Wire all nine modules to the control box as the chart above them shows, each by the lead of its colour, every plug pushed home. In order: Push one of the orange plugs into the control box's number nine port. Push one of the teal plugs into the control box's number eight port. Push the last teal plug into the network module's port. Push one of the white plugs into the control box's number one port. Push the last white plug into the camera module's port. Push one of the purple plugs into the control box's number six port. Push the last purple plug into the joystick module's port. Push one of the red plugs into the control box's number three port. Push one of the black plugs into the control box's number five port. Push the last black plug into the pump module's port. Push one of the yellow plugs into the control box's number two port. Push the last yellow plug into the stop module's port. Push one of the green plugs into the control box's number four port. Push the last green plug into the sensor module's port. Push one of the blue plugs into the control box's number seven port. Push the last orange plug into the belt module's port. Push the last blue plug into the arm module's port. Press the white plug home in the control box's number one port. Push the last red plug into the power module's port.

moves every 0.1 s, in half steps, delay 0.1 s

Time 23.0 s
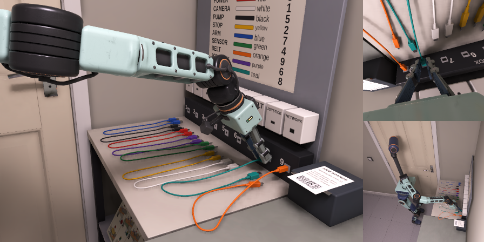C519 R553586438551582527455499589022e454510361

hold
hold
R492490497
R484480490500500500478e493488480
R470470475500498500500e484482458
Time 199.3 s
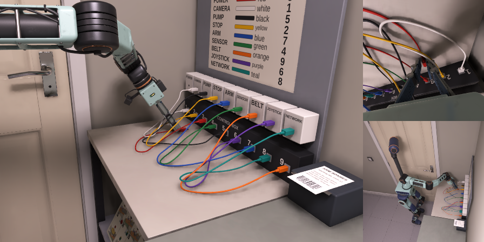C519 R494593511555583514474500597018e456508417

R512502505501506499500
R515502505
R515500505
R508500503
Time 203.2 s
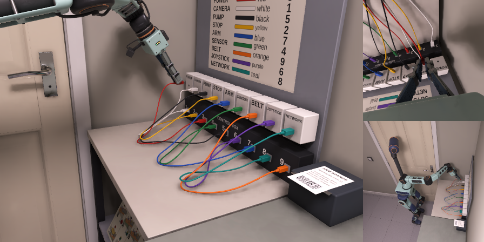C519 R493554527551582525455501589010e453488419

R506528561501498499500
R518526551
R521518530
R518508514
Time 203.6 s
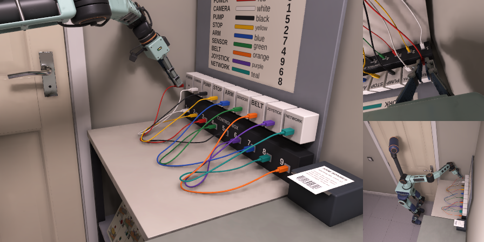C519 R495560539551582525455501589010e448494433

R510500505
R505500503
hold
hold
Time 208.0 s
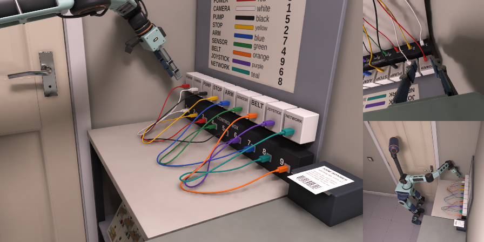C519 R490550535552581527454500589051e449487428

R438452442e503452449
R455466455e501466462
R469478471e499478477
R487490485e499490490
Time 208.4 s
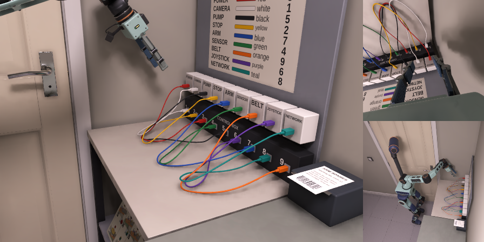C519 R477540523552581527454500589059e451478416

R493496495
hold
R500500500
hold
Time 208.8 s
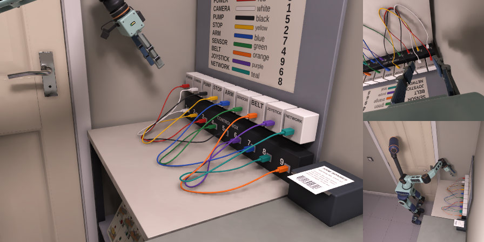C519 R476538521552581527455500589059e450477415

hold
hold
hold
hold
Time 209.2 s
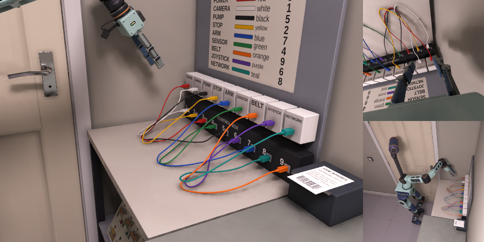C519 R476538521552581526455500589059e450476415

hold
hold
hold
hold
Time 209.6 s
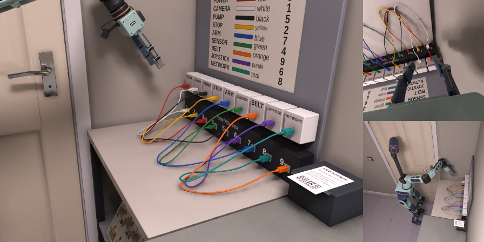C519 R476538521552581526455500589059e450476415

done
